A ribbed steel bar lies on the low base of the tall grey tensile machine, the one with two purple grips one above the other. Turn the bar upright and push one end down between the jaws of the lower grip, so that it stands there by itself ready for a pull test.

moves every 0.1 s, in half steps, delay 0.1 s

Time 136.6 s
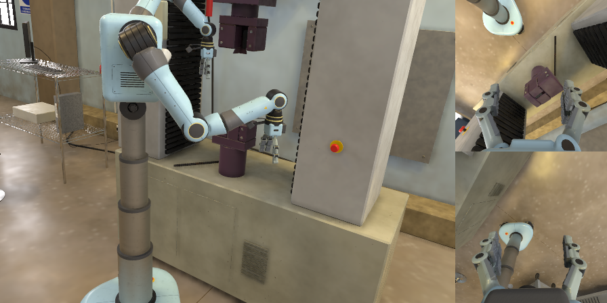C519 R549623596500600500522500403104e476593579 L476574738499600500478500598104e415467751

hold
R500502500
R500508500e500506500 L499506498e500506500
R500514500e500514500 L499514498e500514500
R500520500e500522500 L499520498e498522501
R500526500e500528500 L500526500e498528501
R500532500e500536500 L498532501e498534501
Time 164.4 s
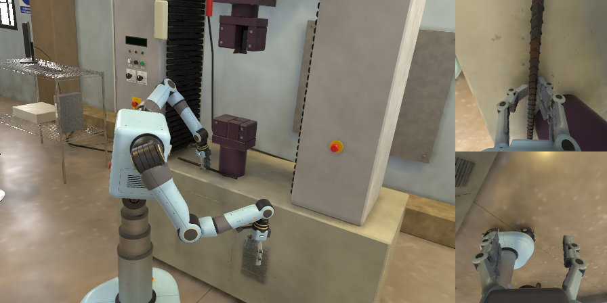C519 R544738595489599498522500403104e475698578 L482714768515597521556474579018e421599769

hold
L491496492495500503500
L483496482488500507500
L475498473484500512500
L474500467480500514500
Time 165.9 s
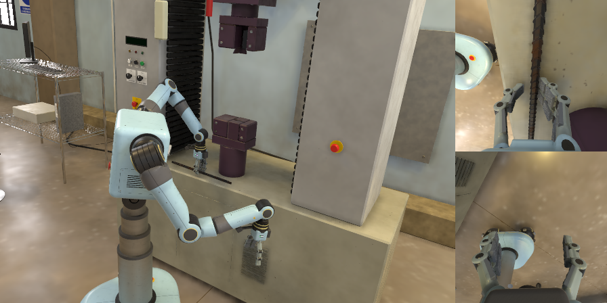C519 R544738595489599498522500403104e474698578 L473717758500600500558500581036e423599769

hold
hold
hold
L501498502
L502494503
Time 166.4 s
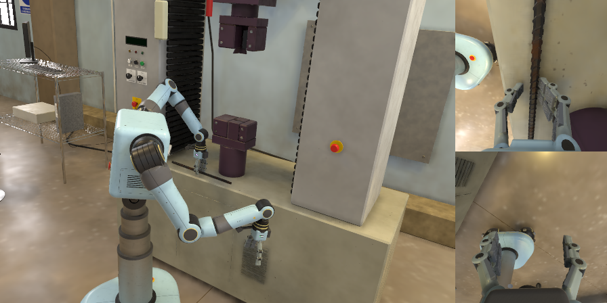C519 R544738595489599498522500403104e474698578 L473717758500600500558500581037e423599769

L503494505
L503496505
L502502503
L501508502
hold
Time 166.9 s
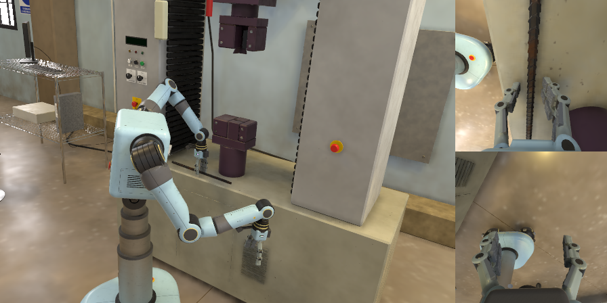C519 R544738595489599498522500403104e475698578 L474717759500600500558500581042e423599769

L498506501
L498506501502500499490
L498506501502500499490
L498506501500500500490
L501508502499500498462
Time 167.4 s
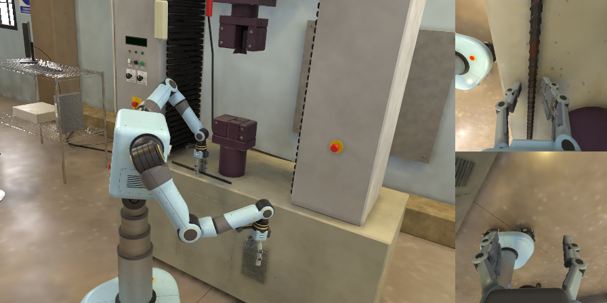C519 R544738594489599498522500403104e474698578 L474717759500600500558500581033e423599769

hold
hold
L498508501
hold
hold
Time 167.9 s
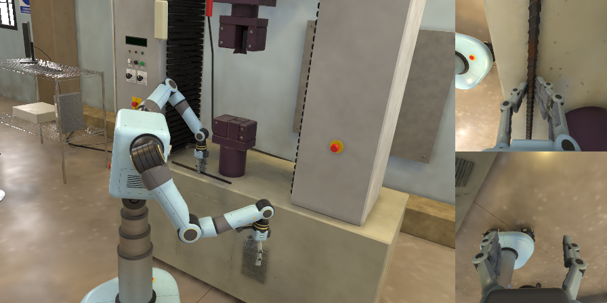C519 R544738594489599498522500403104e474698578 L474717759500600500558500581015e423599769

hold
L499496498500500500500
L499484494
L498466489
L500450488
L502444487
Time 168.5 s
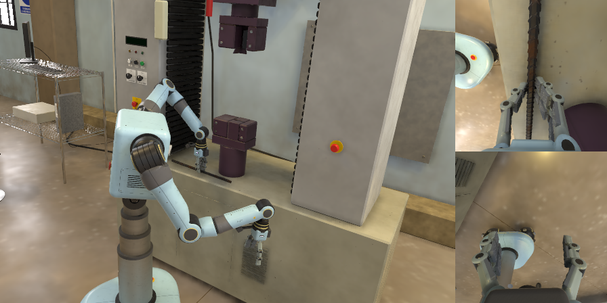C519 R544738595489599498522500403104e475698578 L474713758500600500558500581015e419599769

L500450488
L501462490
L500476493
L500486496
hold
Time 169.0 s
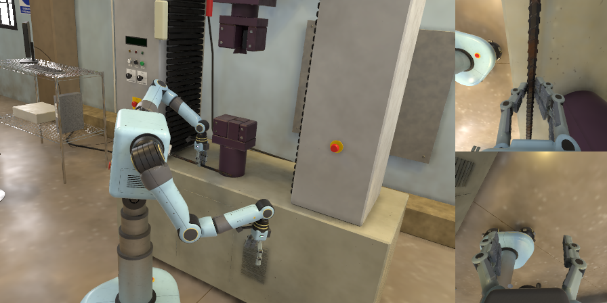C519 R544738595489599498522500403104e475698578 L474704756500600500558500581015e410602771

hold
hold
L495472484506506503500
L492444470515514505500
L491414464521520504500
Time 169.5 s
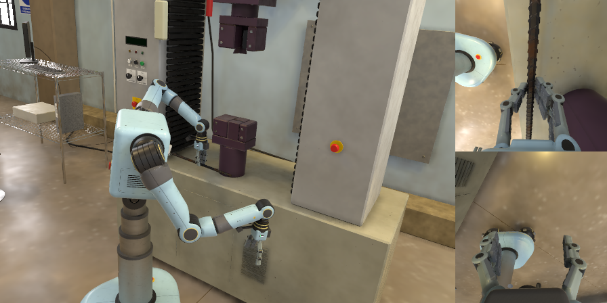C519 R544738595489599497522500403104e475698578 L474701754499600503561498580015e409601770

L493400467524522502500
L500392479528520496500
L506388490532518491500
L510386501531518486500
L512388509530516485500
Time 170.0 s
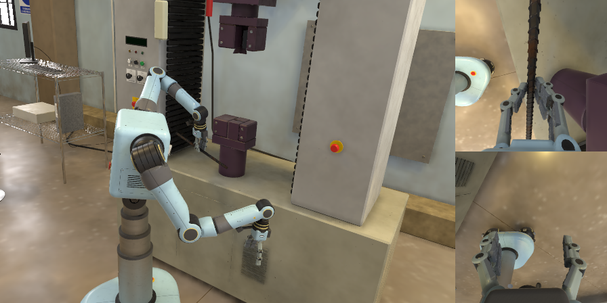C519 R544738595489599498522500403104e475698578 L474675749504596528573478564015e408584764

L514390517529514483500
L515392521532514484500
L515394526534514483500
L516396528534512483500
L517396529534510483500
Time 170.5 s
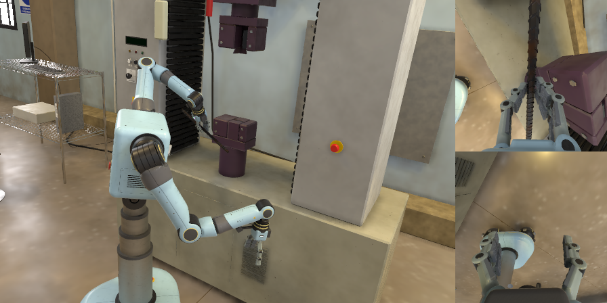C519 R544738595489599498522500403104e475698578 L478645755525581554575449542015e396569754

L517396529534510483500
L518400527534512483500
L518404527534512483500
L518408527534510483500
L519410524536508482500
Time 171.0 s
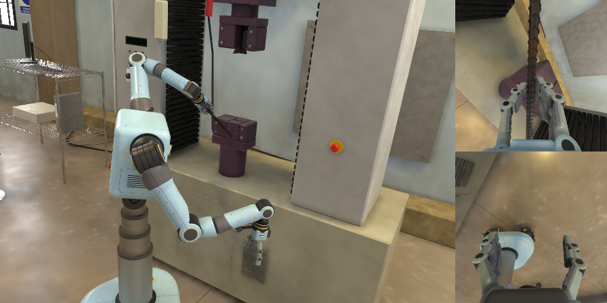C519 R544738595489599498522500403104e475698578 L483620762541557571569430516015e388565748

L519414521536508482500
L519416517535510484500
L518420515536510486500
L517424513536510486500
L518432511537508488500
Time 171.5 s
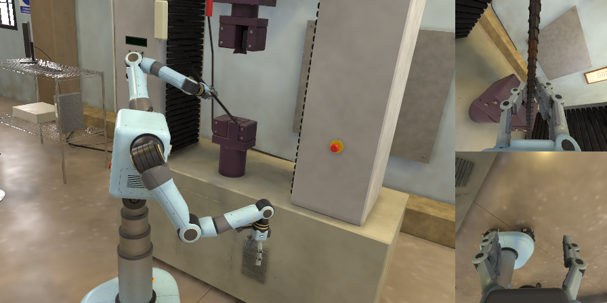C519 R544738595489599498522500403104e474698578 L488601767552529580560421489015e385564746

L516436507537506492500
L515442503538506494500
L514446501539506496500
L515454498539506496500
L516456495538504499500
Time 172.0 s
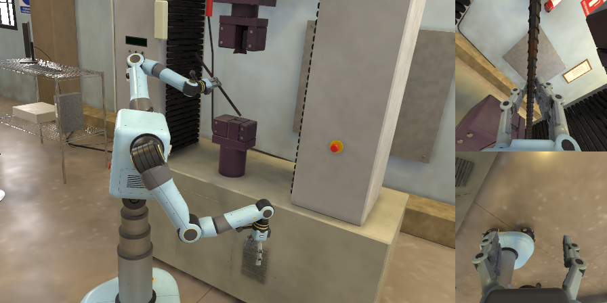C519 R544738595489599498522500403104e474698578 L492587769558498582555427459015e387566749

L515460489539504500500
L515464487539502503500
L516470484539502503500
L518472480538504506500
L519478477536504507500
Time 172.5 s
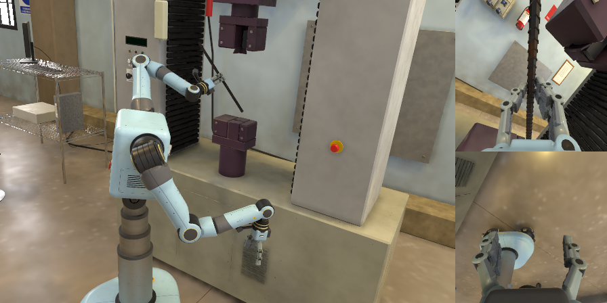C519 R544738595489599498522500403104e474698578 L497578766560472575555447436015e392567751

L522480478536504509500
L527482475536504514500
L528484477535504517500
L529488478533504520500
L528490481527504523500
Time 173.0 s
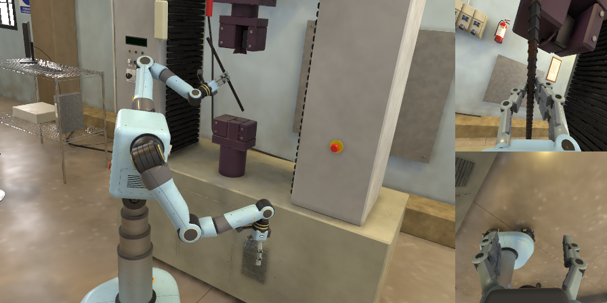C519 R544738595489599498522500403104e474698578 L504575760568457560558481421015e397570754

L528492484522504526500
L521494488518504527500
L513498495508506526500
L506500499500506521500
L502498499495504515500
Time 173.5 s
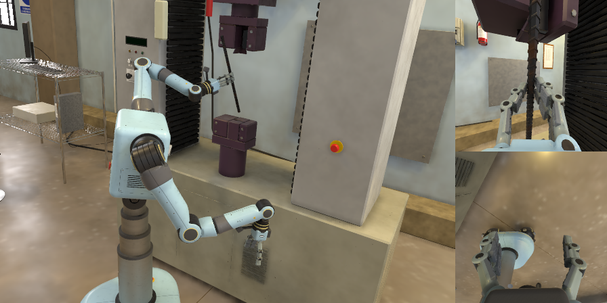C519 R544738595489599498522500403104e475698578 L510575758579469552556504417015e392573755

L499498498494502510500
L496498498
hold
hold
hold
